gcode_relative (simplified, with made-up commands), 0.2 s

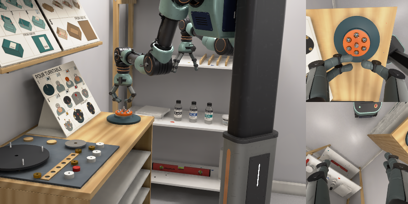R 594 -181 227, 0 0 -100, 0 100 0, 126, tips 0 -75 146, 12 74 147, -12 74 147. L 534 221 96, 1 0 -100, -74 -67 -1, 17, tips 0 18 129, 12 -17 131, -12 -16 131. Base. Camera -1189 1091 595, 83 -50 -25, -51 -86 3

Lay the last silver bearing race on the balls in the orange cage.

T2 G91 G1 X0.1 Y0.0 Z4.1
